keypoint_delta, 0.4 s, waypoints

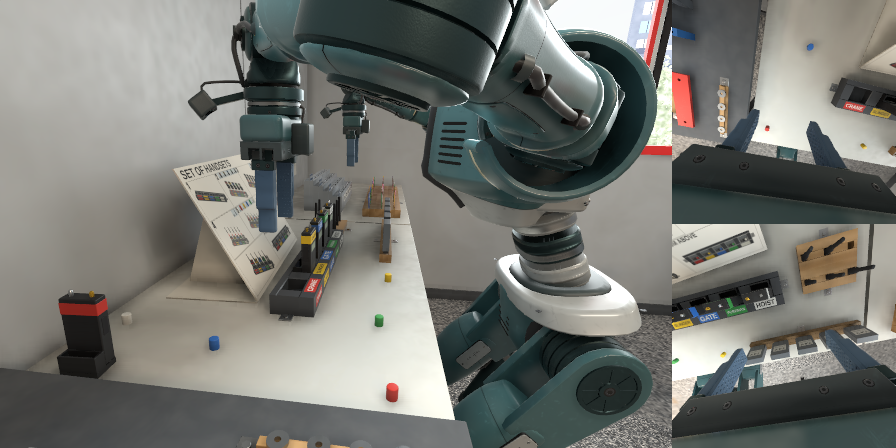R 50 94 1071, 1 100 -1, 14 0 99, 110. L -73 110 456, 0 100 0, 14 0 99, 67. Base. Camera 346, 0 26 97, 100 -2 0

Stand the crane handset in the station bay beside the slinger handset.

R500500500 L489502501495500504506500494 B500500500
